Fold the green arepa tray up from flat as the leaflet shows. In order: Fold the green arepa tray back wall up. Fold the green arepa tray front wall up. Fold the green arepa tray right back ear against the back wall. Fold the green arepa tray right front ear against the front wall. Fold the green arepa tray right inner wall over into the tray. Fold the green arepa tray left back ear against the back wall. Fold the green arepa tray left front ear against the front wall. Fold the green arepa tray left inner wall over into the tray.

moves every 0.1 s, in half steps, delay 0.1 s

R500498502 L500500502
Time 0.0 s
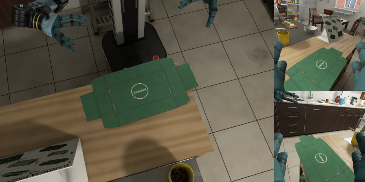C569 R444711391596515478481482404112t519434631i519566631m481566631r481434631e402750462 L558712416443511418418486556111t519566631i519434631m481434631r481566631e594748525

Lt500502499i500498499m500498499r500502499
Lt500510495i500490495m500490495r500510495
Lt500520489i500480489m500480489r500520489
Lt500524484i500476484m500476484r500524484
Lt500518487i500481486m500481486r500519486
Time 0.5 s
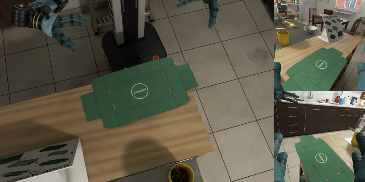C569 R444710391596515478481482404112t519434631i519566631m481566631r481434631e402750462 L558712416443511418418486556111t519581624i519421625m481421625r481579625e594748525

hold
hold
hold
Li500498498m500498498r500502498
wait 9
B503496498
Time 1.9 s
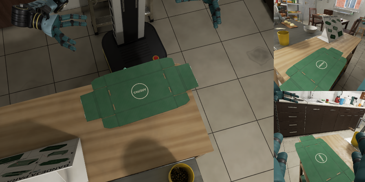C569 R444710391596515478481482404112t519434631i519566631m481566631r481434631e402750462 L558712416443511418418486555111t519594613i519408614m481408614r481592614e594748525

B510485492
R498502498 B518472484
B525462478
B528457475
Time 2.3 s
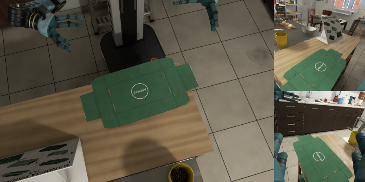C569 R439710388596516475479481404112t519434631i519566631m481566631r481434631e397750458 L553712411441510420419486557111t519594613i519408614m481408614r481592614e591748516

B526459477
B521467481
B513480488
hold
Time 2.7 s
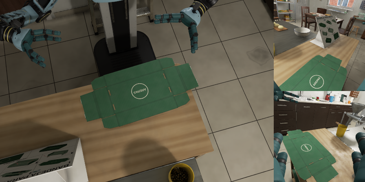C569 R417711373594515469472482406112t519434631i519566631m481566631r481434631e383750449 L533712388436511424423486563111t519594613i519408614m481408614r481592614e580748494

hold
hold
hold
hold
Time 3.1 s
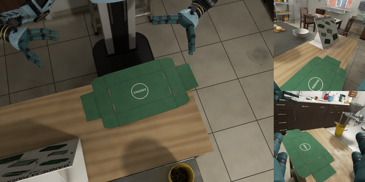C569 R417710374594516469472481406112t519434631i519566631m481566631r481434631e381750448 L532712388435510424424486563111t519594613i519408614m481408614r481592614e578748492

hold
hold
hold
hold
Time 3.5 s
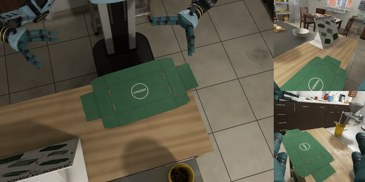C569 R416711373594515469471482406112t519434631i519566631m481566631r481434631e381750448 L531712387435511424424486563111t519594613i519408614m481408614r481592614e579748491

hold
hold
R508512478504504501500t500502501i500497501m500497501r500503501 L500510488504496499500t500499500i500501501m500501501r500499501
R517524454511510504500t500509503i500486504m500486504r500514504 L501522473510492500500t500496504i500507506m500507506r500493506
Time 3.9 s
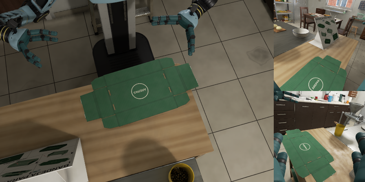C569 R416711373594515468471482406112t519434631i519566631m481566631r481434631e381750448 L532712387435511424424486563111t519594613i519408614m481408614r481592614e579748491

R526540429518516507500t500504500i500496500m500496500r500504500 L502534459516488499500t500495504i500505504m500505504r500495504
R533550414520520508500t500502499i500498499m500498499r500502499 L502542451520486498500t500489507i500510506m500510506r500490506
R542558406522522510500t500500498 L501546447522482498500t500490506i500503501m500503501r500497501
R549562402524524509500t500502499i500499499m500499499r500501499 L499550447524480497500t500490506i500508504m500508504r500492504
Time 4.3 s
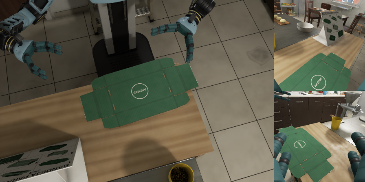C569 R421718361590522463464490407104t519439632i519559632m481559632r481441632e379749445 L532718379441518422420481556111t519585620i519415620m481415620r481585620e581747487

R560566404524524509500t500504499i500497499m500497499r500503499 L500552449524480497500t500498501
R567568407525526511500t500505500i500497499m500497499r500503499 L501552453524480497500t500493503i500516508m500516508r500484508
R576568413525526511500t500505500i500496500m500496500r500504500 L501552455526480499500t500493504i500506504m500506504r500494504
R582570420525526511500t500505500i500495500m500495500r500505500 L499554457526480499500t500495504i500508506m500508506r500492506
